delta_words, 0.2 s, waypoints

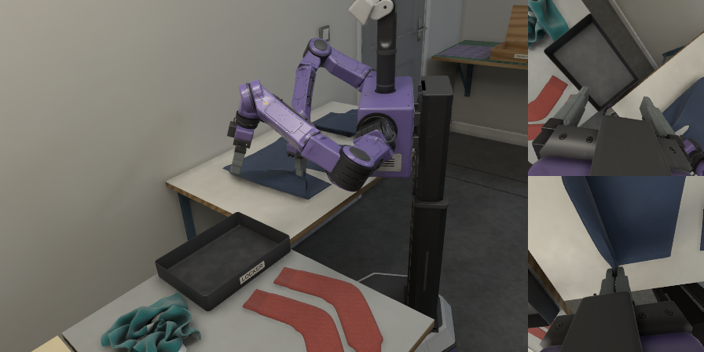R 61 791 1525, -3 100 -3, 73 5 68, 7. L -135 577 1221, -33 94 8, 6 -7 100, 94. Base. Camera 900, -5 46 89, 100 10 0

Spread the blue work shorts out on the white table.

R right 31 up 7 away 45 tipright 1 open 1 L right 0 B500500500
